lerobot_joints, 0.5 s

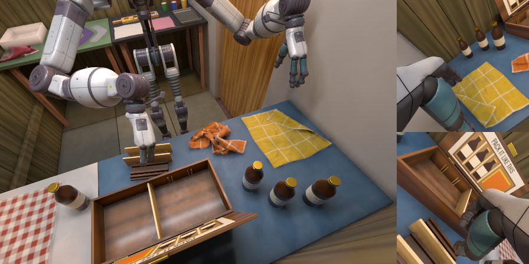R joints 65 31 -62 103 20 -90 44, 736 -93 135, 5 -29 -96, 99 12 1, 33, tips 22 31 153, 30 85 155, 6 85 154. L joints 19 45 22 115 50 -91 4, 569 540 242, 0 0 -100, -100 0 0, 119, tips 21 13 152, 30 -130 154, 6 -130 154. Torso joints 539. Base. Camera 1138 54 717, -61 10 -79, 23 97 -6
{"right_j1.pos": 65.0, "right_j2.pos": 30.6, "right_j3.pos": -61.9, "right_j4.pos": 103.0, "right_j5.pos": 19.9, "right_j6.pos": -89.5, "right_j7.pos": 44.4, "right_grip.pos": 28, "right_thumb_x.pos": 21.5, "right_thumb_y.pos": 31.1, "right_thumb_z.pos": 153.3, "right_index_x.pos": 29.6, "right_index_y.pos": 84.8, "right_index_z.pos": 155.1, "right_middle_x.pos": 5.7, "right_middle_y.pos": 84.6, "right_middle_z.pos": 154.5, "left_j1.pos": 18.5, "left_j2.pos": 45.5, "left_j3.pos": 22.3, "left_j4.pos": 115.2, "left_j5.pos": 49.5, "left_j6.pos": -91.0, "left_j7.pos": 3.6, "left_grip.pos": 100, "left_thumb_x.pos": 21.4, "left_thumb_y.pos": 13.5, "left_thumb_z.pos": 151.9, "left_index_x.pos": 30.0, "left_index_y.pos": -129.6, "left_index_z.pos": 153.6, "left_middle_x.pos": 5.8, "left_middle_y.pos": -130.1, "left_middle_z.pos": 154.5, "t1.pos": 539.1, "forward.pos": 0.0, "left.pos": 0.0, "turn_left.pos": 0.0}

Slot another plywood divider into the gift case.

{"right_j1.pos": 62.1, "right_j2.pos": 27.9, "right_j3.pos": -62.0, "right_j4.pos": 102.8, "right_j5.pos": 14.6, "right_j6.pos": -98.7, "right_j7.pos": 54.2, "right_grip.pos": 28, "right_thumb_x.pos": 21.4, "right_thumb_y.pos": 31.2, "right_thumb_z.pos": 153.3, "right_index_x.pos": 30.1, "right_index_y.pos": 84.2, "right_index_z.pos": 155.1, "right_middle_x.pos": 5.8, "right_middle_y.pos": 85.3, "right_middle_z.pos": 154.5, "left_j1.pos": 18.5, "left_j2.pos": 45.5, "left_j3.pos": 22.3, "left_j4.pos": 115.2, "left_j5.pos": 49.5, "left_j6.pos": -91.0, "left_j7.pos": 3.6, "left_grip.pos": 100, "left_thumb_x.pos": 21.4, "left_thumb_y.pos": 13.5, "left_thumb_z.pos": 151.9, "left_index_x.pos": 30.0, "left_index_y.pos": -129.6, "left_index_z.pos": 153.6, "left_middle_x.pos": 5.8, "left_middle_y.pos": -130.1, "left_middle_z.pos": 154.5, "t1.pos": 539.3, "forward.pos": 0.0, "left.pos": 0.0, "turn_left.pos": 0.0}
